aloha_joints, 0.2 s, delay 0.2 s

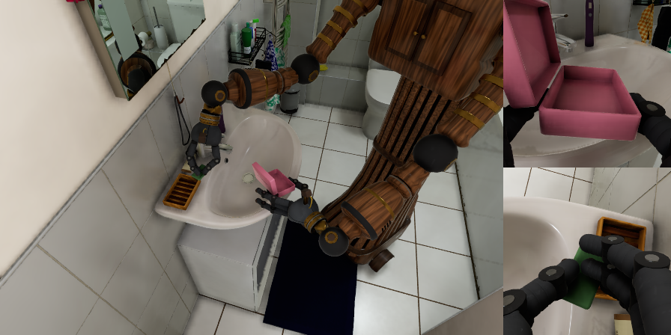R joints 37 4 64 23 -71 31, 770 -204 115, 51 30 -81, 76 -60 25, 0, tips 0 -16 144, 23 3 146, 0 2 146, -23 18 147. L joints 33 -3 34 84 -88 -27, 589 -26 74, -3 -100 -7, -100 4 -8, 60, tips 0 41 145, 23 -78 145, 0 -36 146, -23 -78 145. Torso joints 913. Camera 970 403 818, -36 -55 -75, -82 57 -3
[0.582, -0.046, 0.594, 1.470, -1.535, -0.472, 0.47, 0.000, 0.041, 0.145, 0.023, -0.078, 0.145, 0.000, -0.036, 0.146, -0.023, -0.078, 0.145, 0.647, 0.070, 1.123, 0.398, -1.238, 0.543, 0.00, 0.000, -0.016, 0.144, 0.023, 0.003, 0.146, 0.000, 0.002, 0.146, -0.023, 0.018, 0.147, 0.913]

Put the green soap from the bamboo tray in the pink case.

[0.568, -0.046, 0.621, 1.468, -1.535, -0.460, 0.36, 0.000, 0.020, 0.141, 0.023, -0.078, 0.145, 0.000, -0.005, 0.137, -0.023, -0.078, 0.145, 0.487, 0.087, 1.558, 0.531, -1.553, 0.397, 0.00, 0.000, -0.011, 0.143, 0.023, 0.002, 0.146, 0.000, 0.001, 0.146, -0.023, 0.015, 0.146, 0.913]
